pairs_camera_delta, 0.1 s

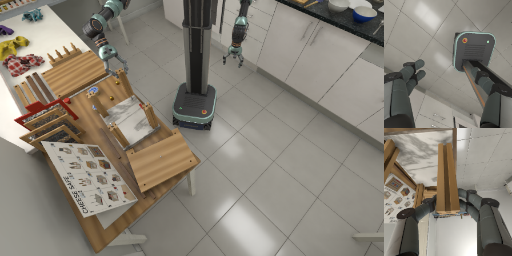R -379 -289 994, 42 81 40, 78 -55 29, 29, tips 0 -23 145, 12 23 146, -12 24 147. L 282 -450 1312, 1 51 86, -98 -16 11, 90, tips 0 54 145, 12 -53 147, -12 -53 147. Base. Camera 1734, -2 -51 -86

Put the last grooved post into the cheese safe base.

R: position x=+1 y=+14 z=+23 rotation rx=+0.0 ry=-0.1 rz=+0.2 grip=-15 thumb thumb_x=+0 thumb_y=+24 thumb_z=-10 index index_x=+0 index_y=-19 index_z=-7 middle middle_x=+0 middle_y=-21 middle_z=-8 | L: position x=+0 y=+0 z=+0 thumb thumb_x=+0 thumb_y=+0 thumb_z=+1 index index_x=+0 index_y=+0 index_z=+0 middle middle_x=+0 middle_y=+0 middle_z=+0 | base forward=+0 left=+0 turn_left=+0.0
